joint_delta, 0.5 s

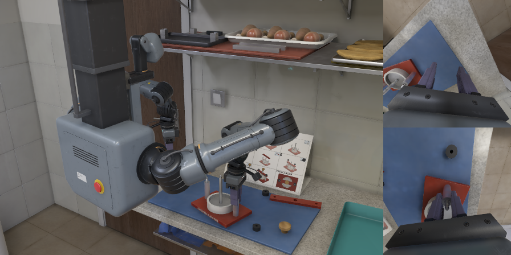R joints 118 41 -127 122 -64 9 62, 407 -213 99, 0 0 -100, -97 -26 0, 22. L joints 124 34 -117 119 -70 21 134, 420 160 186, -1 0 -100, 62 78 0, 50. Torso joints 428. Base. Camera -685 -994 951, 68 63 -38, 67 -74 -3

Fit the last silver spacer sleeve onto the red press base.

R496500499499502495500518 B500500500
